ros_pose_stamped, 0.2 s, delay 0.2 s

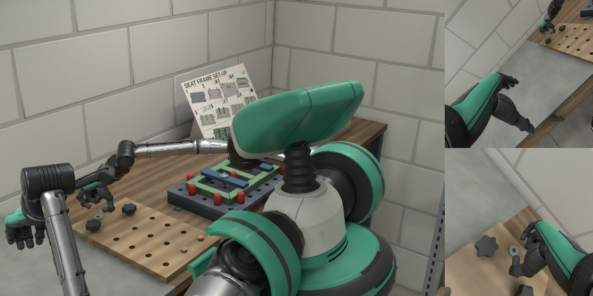R 720 -12 46, 0 0 -100, 96 29 0, 25, tips 17 19 106, 16 74 107, 6 44 74, -10 40 66, -22 39 59. L 359 382 270, 0 0 -100, -97 24 0, 96, tips 15 12 123, 21 -106 124, 4 -106 125, -13 -107 122, -28 -104 102. Base. Camera -336 800 804, 55 -74 -40, -80 -60 1
right_pose: {position: {x: 0.7202, y: -0.0120, z: 0.0455}, orientation: {x: -0.596, y: -0.803, z: 0.002, w: 0.000}}
right_gripper: {position: 0.0246}
right_thumb: {thumb_x: 0.0169, thumb_y: 0.0194, thumb_z: 0.1065}
right_index: {index_x: 0.0164, index_y: 0.0743, index_z: 0.1075}
right_middle: {middle_x: 0.0064, middle_y: 0.0437, middle_z: 0.0741}
right_ring: {ring_x: -0.0098, ring_y: 0.0403, ring_z: 0.0658}
right_little: {little_x: -0.0217, little_y: 0.0393, little_z: 0.0592}
left_pose: {position: {x: 0.3593, y: 0.3824, z: 0.2704}, orientation: {x: 0.616, y: -0.788, z: 0.003, w: 0.000}}
left_gripper: {position: 0.0960}
left_thumb: {thumb_x: 0.0151, thumb_y: 0.0120, thumb_z: 0.1231}
left_index: {index_x: 0.0211, index_y: -0.1057, index_z: 0.1242}
left_middle: {middle_x: 0.0040, middle_y: -0.1062, middle_z: 0.1253}
left_ring: {ring_x: -0.0125, ring_y: -0.1069, ring_z: 0.1215}
left_little: {little_x: -0.0281, little_y: -0.1044, little_z: 0.1022}
base: {forward: 0.0000, left: 0.0000, turn_left: 0.000}

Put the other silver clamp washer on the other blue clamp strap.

right_pose: {position: {x: 0.7207, y: -0.0128, z: 0.0413}, orientation: {x: -0.596, y: -0.803, z: 0.002, w: -0.002}}
right_gripper: {position: 0.0245}
right_thumb: {thumb_x: 0.0166, thumb_y: 0.0197, thumb_z: 0.1070}
right_index: {index_x: 0.0163, index_y: 0.0747, index_z: 0.1076}
right_middle: {middle_x: 0.0064, middle_y: 0.0438, middle_z: 0.0737}
right_ring: {ring_x: -0.0101, ring_y: 0.0404, ring_z: 0.0653}
right_little: {little_x: -0.0215, little_y: 0.0393, little_z: 0.0593}
left_pose: {position: {x: 0.3594, y: 0.3821, z: 0.2704}, orientation: {x: 0.616, y: -0.788, z: 0.003, w: 0.000}}
base: {forward: 0.0000, left: -0.0001, turn_left: 0.000}
